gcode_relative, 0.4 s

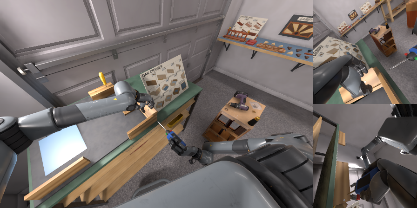R 322 -198 40, 93 35 8, -32 71 62, 36, tips 9 20 122, 25 68 124, 6 76 125, -14 67 121. L 526 -107 128, -2 0 -100, -40 92 1, 35, tips 17 -21 124, 26 -73 125, 6 -73 125, -15 -73 121. Base. Camera 124 -25 633, 62 -22 -75, -33 -94 0

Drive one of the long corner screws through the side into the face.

T1 G91 G1 X0.0 Y0.0 Z0.0 A0.0 B0.0 C0.0 S21.1
T1 M100 (thumb) -1.7 0.0 -0.1
T1 M100 (ring) 0.0 1.0 0.9
T2 G91 G1 X3.6 Y-42.6 Z-15.0 A14.7 B6.4 C-4.0 S35.6
